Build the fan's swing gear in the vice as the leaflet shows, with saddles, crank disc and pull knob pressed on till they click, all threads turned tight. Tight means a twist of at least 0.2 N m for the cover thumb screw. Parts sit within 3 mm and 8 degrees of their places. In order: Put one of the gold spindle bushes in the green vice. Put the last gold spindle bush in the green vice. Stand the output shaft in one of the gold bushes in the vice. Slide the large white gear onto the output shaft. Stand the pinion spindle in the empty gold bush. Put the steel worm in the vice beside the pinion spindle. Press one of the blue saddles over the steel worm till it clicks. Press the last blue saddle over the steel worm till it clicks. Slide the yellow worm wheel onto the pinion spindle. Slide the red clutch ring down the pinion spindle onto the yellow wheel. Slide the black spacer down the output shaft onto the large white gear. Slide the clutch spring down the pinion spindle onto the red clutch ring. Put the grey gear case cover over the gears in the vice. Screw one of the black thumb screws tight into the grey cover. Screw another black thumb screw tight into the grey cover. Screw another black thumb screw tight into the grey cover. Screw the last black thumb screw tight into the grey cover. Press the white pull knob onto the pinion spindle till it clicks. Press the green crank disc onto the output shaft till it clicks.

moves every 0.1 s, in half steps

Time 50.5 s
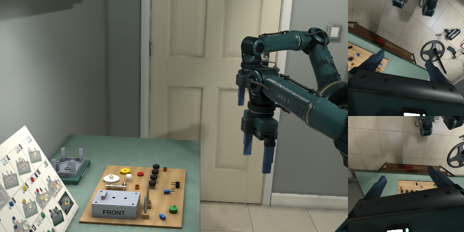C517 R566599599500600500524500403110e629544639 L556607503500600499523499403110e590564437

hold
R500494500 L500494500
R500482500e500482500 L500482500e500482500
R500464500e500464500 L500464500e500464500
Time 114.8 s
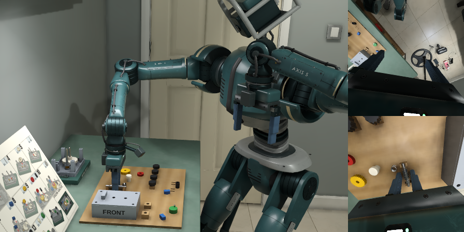C517 R455662570500600500495500400024e457577638 L554590508500600499559499419110e617559475

hold
R500500500500500500477
hold
hold
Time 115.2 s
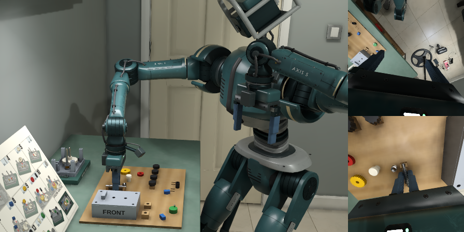C517 R455662569500600500495500400011e457577638 L554590508500600499559499419110e617559475

hold
hold
hold
R500472500e499480498
R500444500
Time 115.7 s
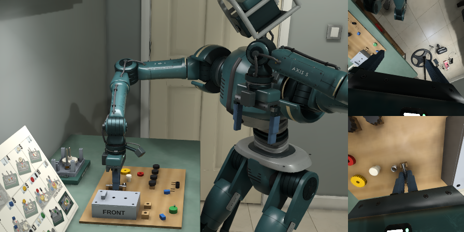C517 R455661570500600500495500400010e457576638 L554590508500600499559499419110e617559475

R497416500
R491406505502500499500
R470408514503500497500
R447424527506500498500
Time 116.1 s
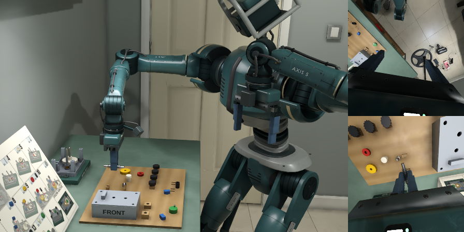C517 R453642571500600500495500400010e457568643 L554590508500600499559499419110e617559475

R425454538507500499500e502478519
R413480545507502499500e503486516
R405496549508502501500
R404500550508500501500
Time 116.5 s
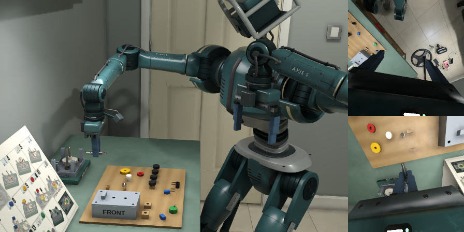C517 R435636579501600505494505400010e457565646 L554590508500600499559499419110e617559475

R404500550508500501500
R407500550508500501500
R408502549508500501500
R414510544508500501500
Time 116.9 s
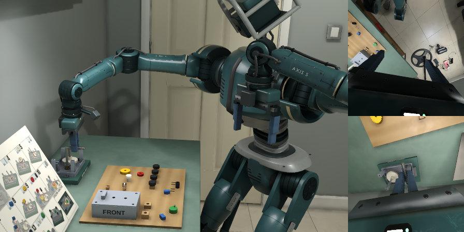C517 R418636588501599510494510401010e457567644 L554590508500600499559499419110e617559475

R440532531e499520470
R469552515e498524478
R489558506e500526487
R497552500e501524489
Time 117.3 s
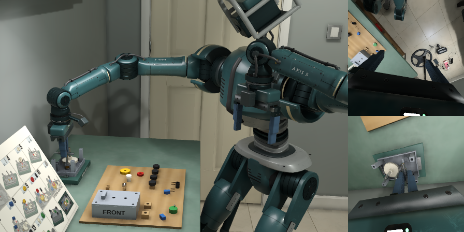C517 R407645594501599513494513401010e457572639 L554590508500600499559499419110e617559475

R499530498
hold
R500500500
hold
hold
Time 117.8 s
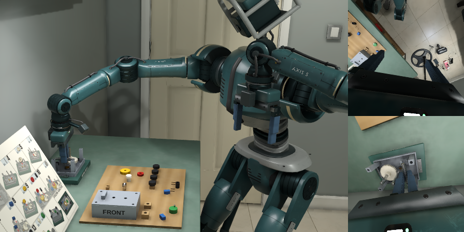C517 R407649593501599513494513401010e457574638 L554590508500600499559499419110e617559475

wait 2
R500508500
R500516500
R500520500
R500520500502498499500
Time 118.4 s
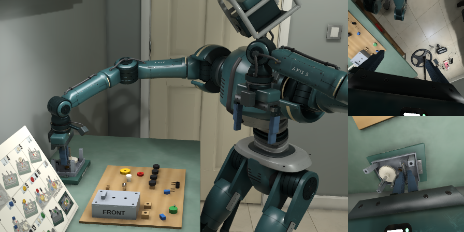C517 R407652593501599513494513401010e457576637 L554590508500600499559499419110e617559475

R500516500
R502512499
R500508500
hold
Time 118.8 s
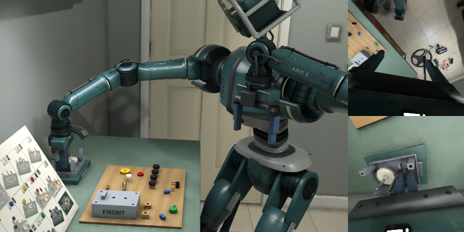C517 R407654593501599514495514401010e457577636 L554590508500600499559499419110e617559475

R500502500
hold
hold
R500502500499500498510
R500502500499500498505
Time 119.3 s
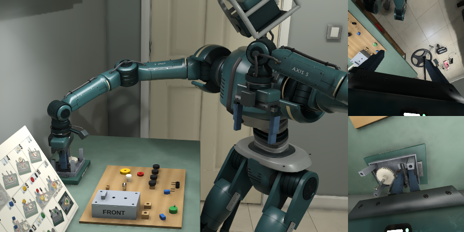C517 R407655593501599514495514401016e457578636 L554590508500600499559499419110e617559475

hold
hold
hold
hold
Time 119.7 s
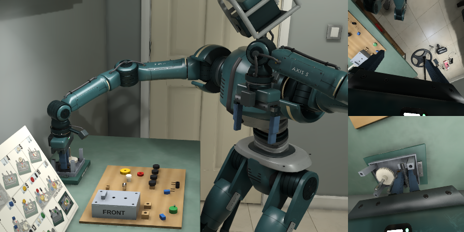C517 R407655593502599513495513401015e457578636 L554590508500600499559499419110e617559475

R500470500
R503440500
R510414497
R524412491
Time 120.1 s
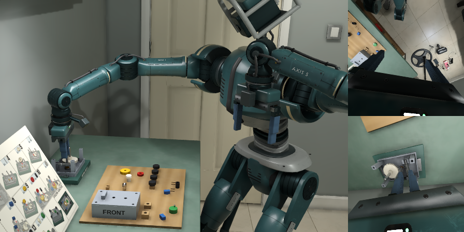C517 R408642593501599513495513401015e457572639 L554590508500600499559499419110e617559475

R556440480497496500500e501456536
R588476472496494498500
R606498465496492498500
R606500463494492499500
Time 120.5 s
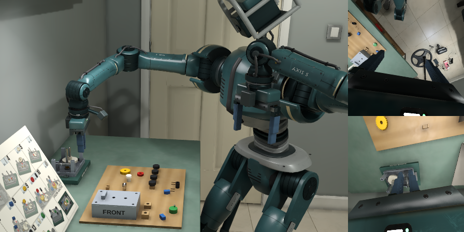C517 R424636588501599511499511401015e457566647 L554590508500600499559499419110e617559475

R606502463494492499500
R606502465496494498500e501492504
R607502464495494497500e501488494
R606500463495492497500
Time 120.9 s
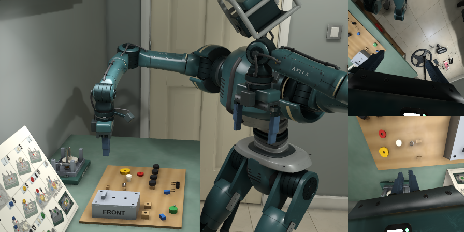C517 R449636581501600507505507400015e457564649 L554590508500600499559499419110e617559475

R607500464496492498500
R606500463494492499500
R606502463494492499500
R607502464494492499500
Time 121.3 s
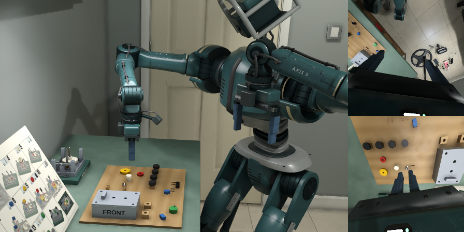C517 R471636574500600504511504401015e457564644 L554590508500600499559499419110e617559475

R606502465496494498500e501494445
R602506466496494498500
R591520470497494500500
R579540474497494500500
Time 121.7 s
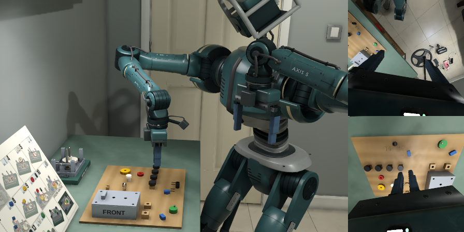C517 R491639567500600502515502401015e458564632 L554590508500600499559499419110e617559475

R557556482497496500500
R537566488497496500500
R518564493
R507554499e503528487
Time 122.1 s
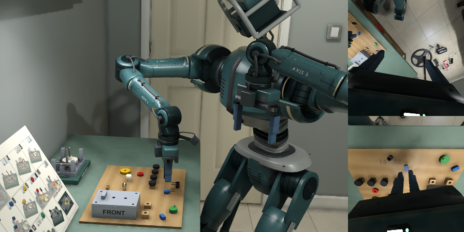C517 R498652565500600501517501401015e459571624 L554590508500600499559499419110e617559475

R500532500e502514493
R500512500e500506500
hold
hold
